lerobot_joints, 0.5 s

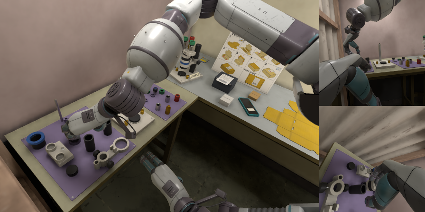R joints 135 19 -124 109 42 -57 59, 749 50 116, 35 -36 -87, 71 70 -1, 53, tips 21 22 153, 34 95 154, 9 95 154. L joints 1 12 -12 141 28 -42 9, 458 18 30, 32 -60 -74, -89 9 -46, 119, tips 21 14 152, 30 -130 154, 6 -130 154. Torso joints 420. Base. Camera 402 366 636, 22 -72 -65, -91 -39 13
{"right_j1.pos": 134.8, "right_j2.pos": 18.9, "right_j3.pos": -123.6, "right_j4.pos": 109.1, "right_j5.pos": 41.7, "right_j6.pos": -57.2, "right_j7.pos": 59.4, "right_grip.pos": 44, "right_thumb_x.pos": 21.3, "right_thumb_y.pos": 21.7, "right_thumb_z.pos": 153.0, "right_index_x.pos": 34.0, "right_index_y.pos": 94.5, "right_index_z.pos": 154.2, "right_middle_x.pos": 8.9, "right_middle_y.pos": 94.8, "right_middle_z.pos": 154.1, "left_j1.pos": 0.7, "left_j2.pos": 12.2, "left_j3.pos": -11.6, "left_j4.pos": 141.1, "left_j5.pos": 28.4, "left_j6.pos": -42.3, "left_j7.pos": 9.4, "left_grip.pos": 100, "left_thumb_x.pos": 21.4, "left_thumb_y.pos": 13.5, "left_thumb_z.pos": 151.9, "left_index_x.pos": 29.9, "left_index_y.pos": -129.7, "left_index_z.pos": 153.6, "left_middle_x.pos": 5.8, "left_middle_y.pos": -130.2, "left_middle_z.pos": 154.5, "t1.pos": 419.9, "forward.pos": 0.0, "left.pos": 0.0, "turn_left.pos": 0.0}

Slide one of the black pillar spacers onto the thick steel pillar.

{"right_j1.pos": 134.3, "right_j2.pos": 18.6, "right_j3.pos": -124.3, "right_j4.pos": 108.8, "right_j5.pos": 40.9, "right_j6.pos": -56.7, "right_j7.pos": 60.1, "right_grip.pos": 44, "right_thumb_x.pos": 21.5, "right_thumb_y.pos": 22.0, "right_thumb_z.pos": 153.0, "right_index_x.pos": 33.9, "right_index_y.pos": 94.6, "right_index_z.pos": 154.1, "right_middle_x.pos": 8.8, "right_middle_y.pos": 94.8, "right_middle_z.pos": 154.1, "left_j1.pos": 0.7, "left_j2.pos": 12.2, "left_j3.pos": -11.6, "left_j4.pos": 140.9, "left_j5.pos": 28.4, "left_j6.pos": -42.2, "left_j7.pos": 9.4, "left_grip.pos": 100, "left_thumb_x.pos": 21.3, "left_thumb_y.pos": 13.5, "left_thumb_z.pos": 151.9, "left_index_x.pos": 30.0, "left_index_y.pos": -129.6, "left_index_z.pos": 153.6, "left_middle_x.pos": 5.8, "left_middle_y.pos": -130.1, "left_middle_z.pos": 154.5, "t1.pos": 420.8, "forward.pos": 0.1, "left.pos": 0.1, "turn_left.pos": 0.0}
